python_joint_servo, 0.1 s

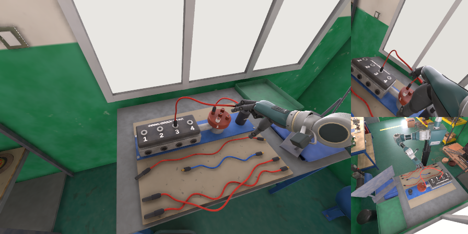R joints 115 100 -118 127 99 -29 -6, 452 -253 300, 28 34 -90, 81 41 41, 94, tips 15 -8 124, 24 101 126, 6 101 126, -10 41 66, -21 39 60. Torso joints 781. Base. Camera 131 -6 682, 67 0 -74, -1 -100 0
arm.servo_j([2.005, 1.745, -2.062, 2.216, 1.725, -0.500, -0.111])
arm.gripper.move(0.094)
arm.move_thumb(0.015, -0.008, 0.124)
arm.move_index(0.024, 0.101, 0.126)
arm.move_middle(0.006, 0.101, 0.126)
arm.move_ring(-0.010, 0.041, 0.066)
arm.move_little(-0.021, 0.039, 0.060)
torso.move(0.781)
base.move(0.000, 0.000, 0.000)

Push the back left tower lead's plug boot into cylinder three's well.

arm.servo_j([2.027, 1.760, -1.983, 2.246, 1.726, -0.581, -0.051])
arm.gripper.move(0.093)
arm.move_thumb(0.015, -0.008, 0.125)
arm.move_index(0.024, 0.102, 0.125)
arm.move_ring(-0.010, 0.040, 0.065)
